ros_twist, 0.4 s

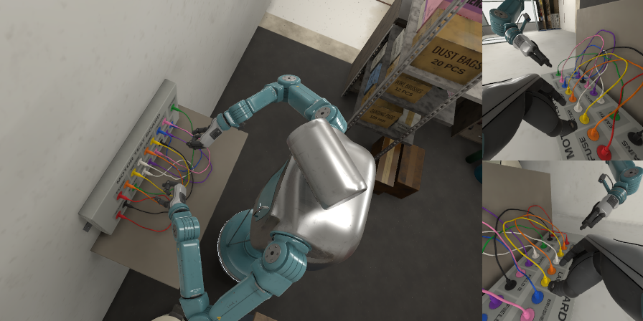R 472 -93 249, 77 1 -63, -2 100 0, 22, tips 15 21 124, 15 73 125, 6 44 74. L 472 148 262, 80 -1 -60, 0 100 -1, 22, tips 15 -21 125, 15 -73 125, 7 -44 74. Base. Camera 225 421 1346, 3 -42 -91, -92 -37 14

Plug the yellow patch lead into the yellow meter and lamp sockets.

right_twist: {linear: {x: -0.002, y: -0.002, z: 0.004}, angular: {x: 0.00, y: 0.00, z: 0.00}}
right_gripper: {position: 0.022}
right_thumb: {thumb_x: 0.000, thumb_y: 0.000, thumb_z: 0.000}
right_index: {index_x: 0.000, index_y: 0.000, index_z: 0.000}
right_middle: {middle_x: 0.000, middle_y: -0.001, middle_z: 0.004}
left_twist: {linear: {x: -0.005, y: 0.002, z: 0.001}, angular: {x: 0.00, y: 0.00, z: 0.00}}
left_gripper: {position: 0.023}
left_thumb: {thumb_x: 0.000, thumb_y: 0.000, thumb_z: 0.000}
left_index: {index_x: 0.000, index_y: 0.000, index_z: 0.000}
left_middle: {middle_x: 0.000, middle_y: 0.000, middle_z: 0.000}
cmd_vel: {linear: {x: 0.000, y: 0.000}, angular: {z: 0.000}}
